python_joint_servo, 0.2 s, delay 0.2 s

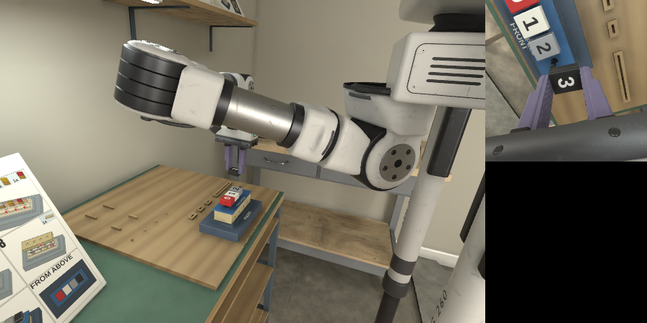R joints -37 106 87 128 75 83 6, 569 -178 151, 0 0 -100, 99 -11 0, 31. Torso joints 680. Base. Camera 275 495 450, 35 -87 -36, -92 -39 5
arm.servo_j([-0.646, 1.852, 1.517, 2.233, 1.317, 1.442, 0.104])
arm.gripper.move(0.031)
torso.move(0.680)
base.move(0.000, 0.000, 0.000)

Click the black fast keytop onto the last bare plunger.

arm.servo_j([-0.691, 1.859, 1.528, 2.310, 1.329, 1.410, -0.046])
arm.gripper.move(0.000)
